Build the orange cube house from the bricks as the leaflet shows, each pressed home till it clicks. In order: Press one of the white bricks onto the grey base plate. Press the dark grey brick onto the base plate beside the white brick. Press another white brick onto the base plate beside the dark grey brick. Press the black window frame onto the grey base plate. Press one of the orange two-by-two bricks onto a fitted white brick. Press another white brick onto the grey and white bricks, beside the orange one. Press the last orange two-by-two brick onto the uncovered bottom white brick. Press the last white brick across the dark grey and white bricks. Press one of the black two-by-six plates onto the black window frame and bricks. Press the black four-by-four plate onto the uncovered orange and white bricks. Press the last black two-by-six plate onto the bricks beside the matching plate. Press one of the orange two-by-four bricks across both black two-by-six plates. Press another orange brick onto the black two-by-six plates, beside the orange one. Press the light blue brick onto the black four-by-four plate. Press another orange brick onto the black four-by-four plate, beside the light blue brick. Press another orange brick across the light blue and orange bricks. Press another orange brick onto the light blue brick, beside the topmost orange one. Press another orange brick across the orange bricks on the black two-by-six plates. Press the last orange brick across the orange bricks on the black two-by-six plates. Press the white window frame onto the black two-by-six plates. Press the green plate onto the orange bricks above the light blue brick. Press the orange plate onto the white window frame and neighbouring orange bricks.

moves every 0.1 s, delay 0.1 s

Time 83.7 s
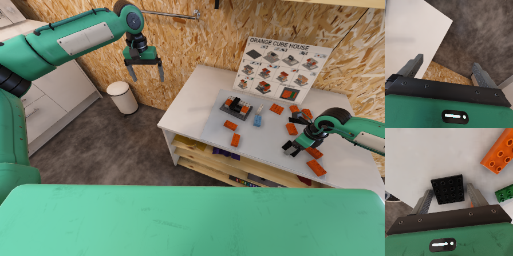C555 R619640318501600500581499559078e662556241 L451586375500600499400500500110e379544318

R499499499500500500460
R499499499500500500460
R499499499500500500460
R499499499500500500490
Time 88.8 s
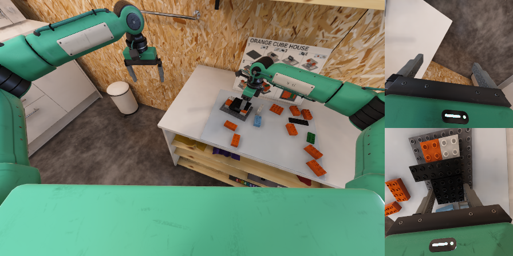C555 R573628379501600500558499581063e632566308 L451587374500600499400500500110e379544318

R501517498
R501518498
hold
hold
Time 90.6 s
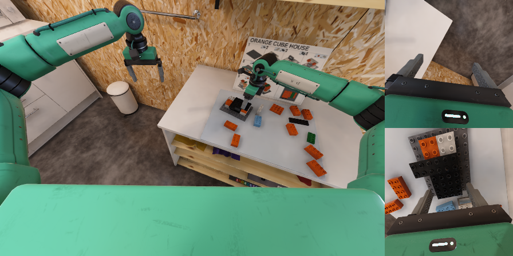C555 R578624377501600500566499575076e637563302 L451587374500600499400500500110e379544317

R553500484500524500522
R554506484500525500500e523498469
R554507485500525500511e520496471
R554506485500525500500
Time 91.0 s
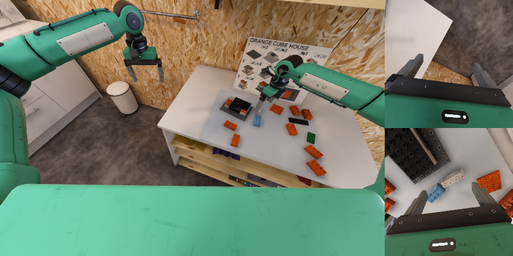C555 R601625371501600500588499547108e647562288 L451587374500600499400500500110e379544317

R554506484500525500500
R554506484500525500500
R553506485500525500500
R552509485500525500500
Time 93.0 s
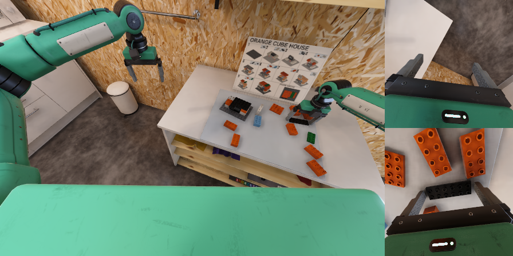C555 R647640358501600499597499475110e656563268 L451586374500600499400500500110e379544318

hold
hold
hold
R499498500
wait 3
R499498499500500500460
R499498499500500500460
R499499499500500500460
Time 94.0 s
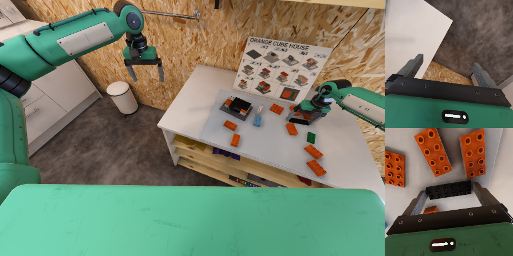C555 R647640359501600499597499475095e656563269 L451587374500600499400500500110e379544317

R499499499500500500490
R499499499500500500490
R499499499500500500490
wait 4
R499486499
R496474500500499500500
R481471505501494500500e498493508
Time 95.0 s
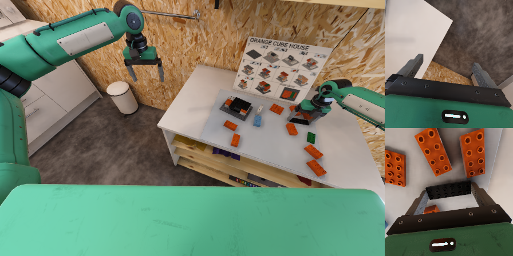C555 R646636359501600499597499475095e657562268 L451587374500600499400500500110e378544317

R463476510500487500500e495493515
R450483514500482500500e491499524
R443488517500479500500e487503531
R441490518500478500500
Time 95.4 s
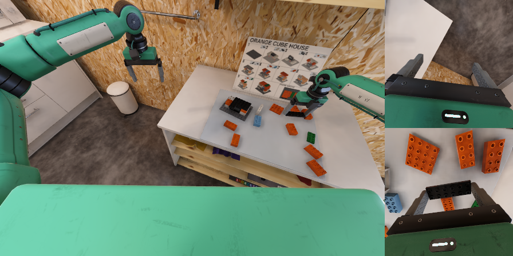C555 R629627364501600499600499497095e653561277 L451587374500600499400500500110e379544318

R441490517500479500500
R440490517500479500500
R441490518500478500500
R441493517500478500500
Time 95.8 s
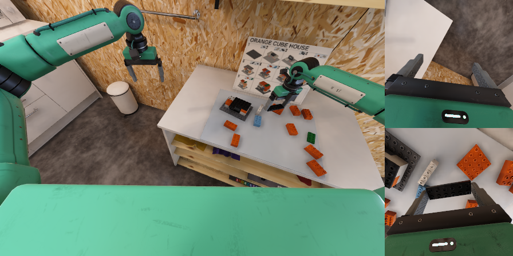C555 R603623372501600499595499530095e644562292 L451587374500600499400500500110e379544317

R441495517501479500500e470500539
R441497517501479501500
R441498517500478501500
R440499518500478500500
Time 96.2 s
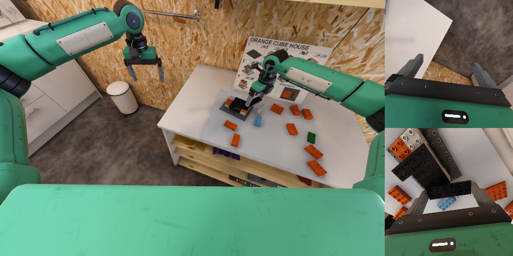C555 R577622380501600500580500560095e631562308 L451586374500600499400500500110e379544317

R443501517501479500500
R456506512501484500500
R473509507500490500500
R488506503
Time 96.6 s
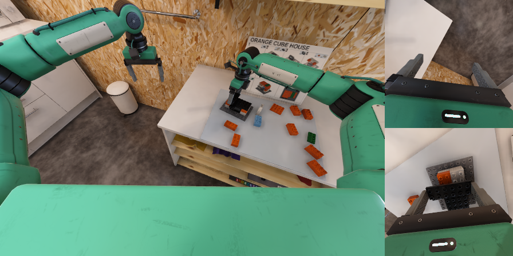C555 R555624387501600500560499580095e617564319 L451586374500600499400500500110e379544317

R497501500501499500500
hold
hold
hold
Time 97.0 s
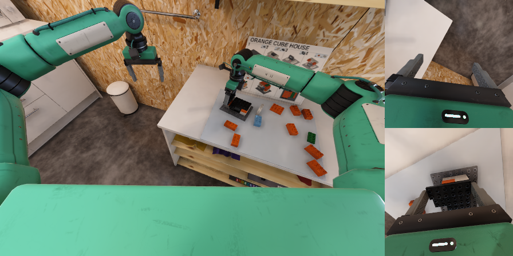C555 R553625388501600500558499581095e616565319 L451586374500600499400500500110e379544317

hold
R501499499
hold
R501499500
hold
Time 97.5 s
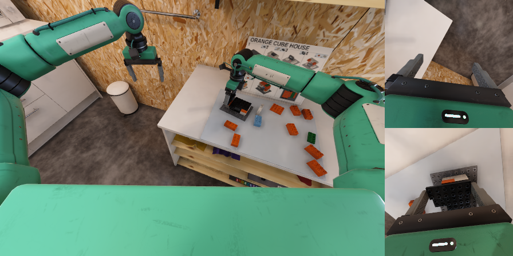C555 R553625388501600500558499581095e616564319 L451586374500600499400500500110e379544317

hold
hold
R500503498
R501507497500499500500
R502506497
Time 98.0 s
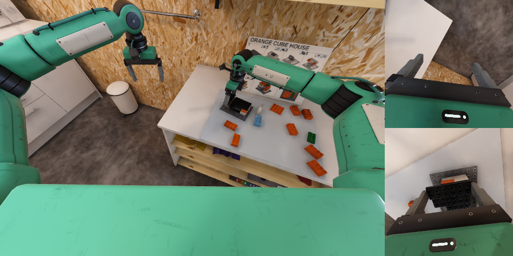C555 R554627387501600500558499582095e616565319 L451586374500600499400500500110e379544317

R503502497
R503500498
R501499500
R499499499
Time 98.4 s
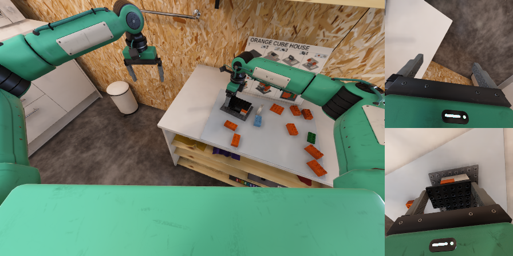C555 R554627387501600500558499582095e617566319 L451586374500600499400500500110e379544317

R498500497
R499500498
R500500500
R500502500
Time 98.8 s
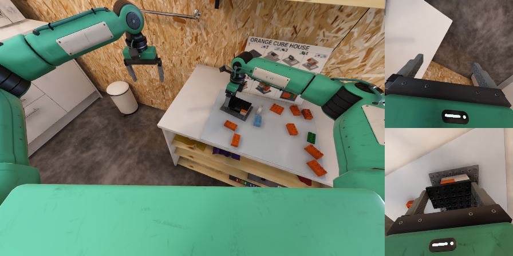C555 R554627387501600500557499582095e617566319 L451586374500600499400500500110e379544317

R500504500
R500508499499500501500
R501511499
R501514499
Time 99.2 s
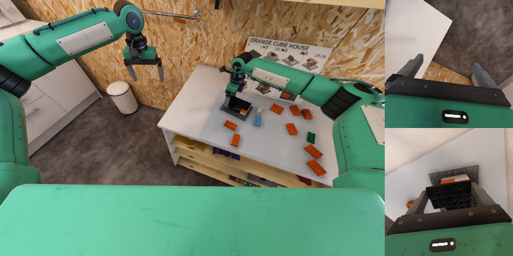C555 R554628388501600500557499582095e617566320 L451586374500600499400500500110e379544318

R501515498498501501500
R501515498
hold
hold
R500507499499500500500
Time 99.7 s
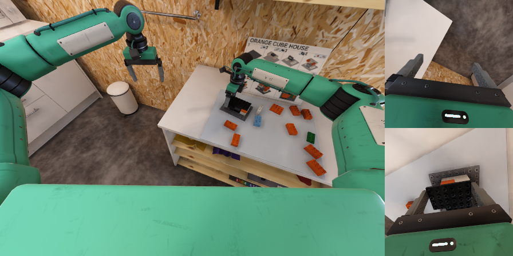C555 R554629388500600499558500582095e617567320 L451586375500600499400500500110e379544318

R500501499500500500513
R500500499
hold
hold
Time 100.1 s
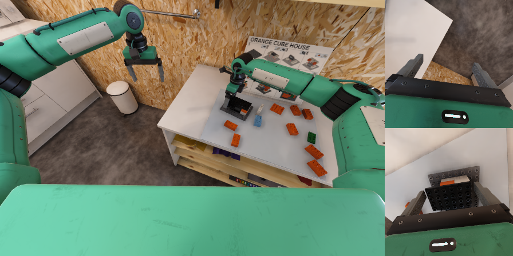C555 R554629387500600499558501582108e617567318 L451586374500600499400500500110e379544317

R500497498
hold
hold
R500491499
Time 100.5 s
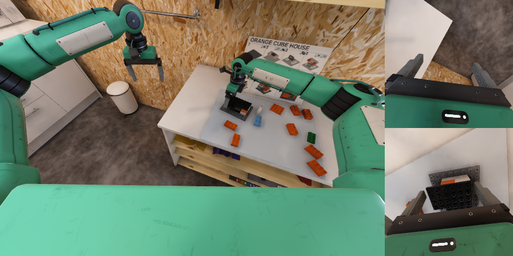C555 R554629387500600499558500582108e617567319 L451586374500600499400500500110e379544317

R500484496
R499485480
R497490462500500500479
R497494450e522495484
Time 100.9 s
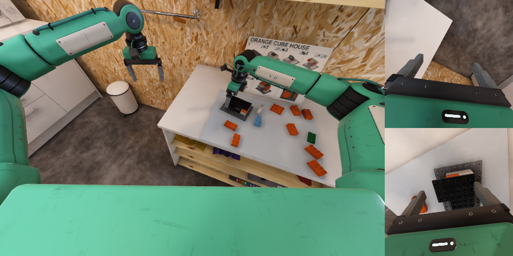C555 R553623379500600500558500582096e622564315 L451586374500600499400500500110e379544317

R497498445500501500471e521499483
R497506446e519504483
R497514451500500499479
R497518464
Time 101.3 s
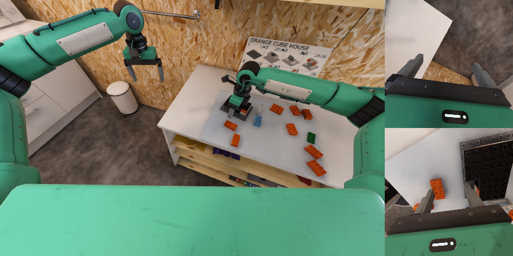C555 R552626356501600501558499581047e631565308 L451586374500600499400500500110e379544317

R497518478499500500500
R499511490
hold
hold
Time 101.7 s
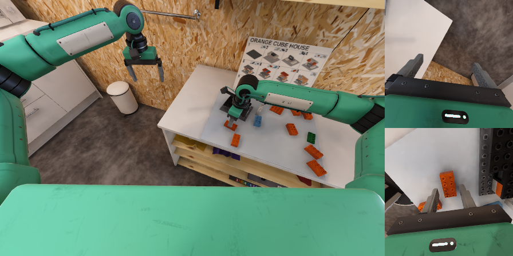C555 R552631351501600500558500581046e632568306 L451587374500600499400500500110e379544317

hold
R499511499
R499521500
R500518500
R500508499
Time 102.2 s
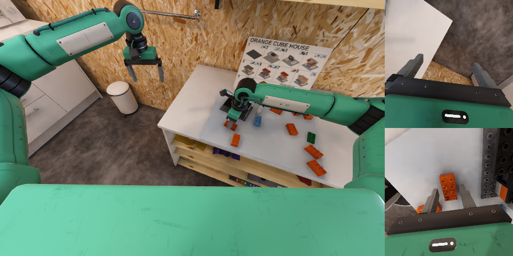C555 R551637351501600500558500581046e632571306 L451587374500600499400500500110e379544317

hold
hold
R500499500500500500460
R501499500500500500460
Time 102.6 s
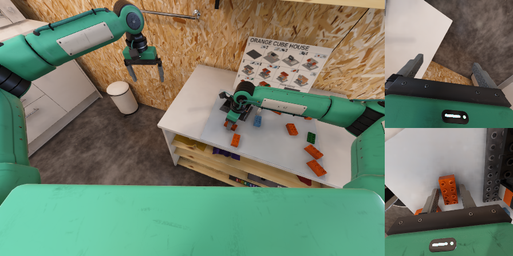C555 R551638351501600500558500581046e631571306 L451586374500600499400500500110e379544317

R500499499500500500460
R500499499500500500490
R500499499500500500490
R500500499501500500490
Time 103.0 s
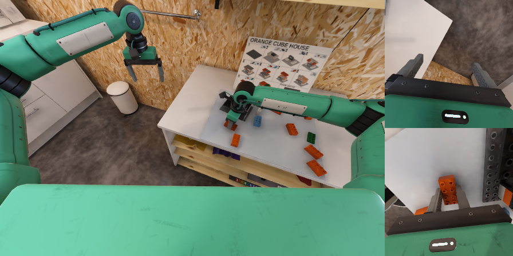C555 R551638351501600499558500581031e631571306 L451587374500600499400500500110e379544317

hold
hold
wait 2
R500487499
R501475501
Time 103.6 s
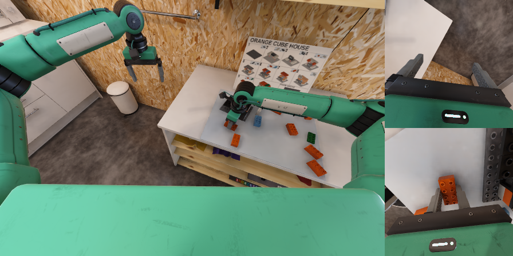C555 R551638351501600500558499581031e632570306 L451587374500600499400500500110e379544317

R503471514
R504473528
R506475538
R507477543500499500500
